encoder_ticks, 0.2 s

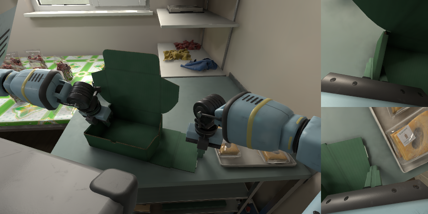R joints 131 46 -114 105 -85 75 -124, 502 -251 12, 0 -1 -100, -1 -100 1, 0. L joints 125 39 -106 112 -110 72 -102, 533 163 21, 36 1 -93, 0 -100 -1, 9. Torso joints 401. Base. Camera 115 -225 503, 76 24 -61, 30 -95 -1
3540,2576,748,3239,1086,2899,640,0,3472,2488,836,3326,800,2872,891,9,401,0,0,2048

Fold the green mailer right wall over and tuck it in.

3539,2577,750,3242,1085,2892,642,0,3471,2485,831,3332,781,2873,901,0,401,0,0,2048
